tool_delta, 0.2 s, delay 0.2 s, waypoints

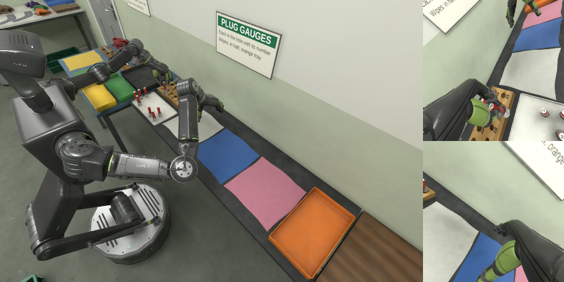R -23 616 701, 0 100 0, 77 0 64, 96, tips 15 -12 123, 21 106 124, 4 106 125, -13 107 122, -28 104 102. L -276 627 973, 0 100 -1, -100 0 1, 5, tips 15 -36 124, 23 -54 125, 6 -59 126, -10 -43 56, -22 -42 51. Base. Camera 794, -1 75 66, 100 1 0

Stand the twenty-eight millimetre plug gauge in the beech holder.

R500500500 L462493500501499495495t501485495i499505498m500510495r500500500l501501501 B501499500
